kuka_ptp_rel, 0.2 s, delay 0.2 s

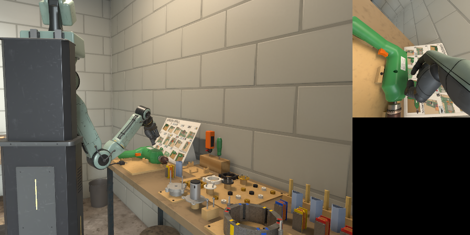R joints 51 18 118 21 -93 -50, 490 -393 126, 9 -36 -93, 100 3 9, 8, tips 22 37 129, 24 76 131, 8 52 90, -14 49 79. Torso joints 644. Base. Camera -1029 -437 431, 99 -6 -9, -6 -100 1

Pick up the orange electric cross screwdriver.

PTP_REL {A1 0.19, A2 0.18, A3 -0.16, A4 0.16, A5 -0.09, A6 -0.08}
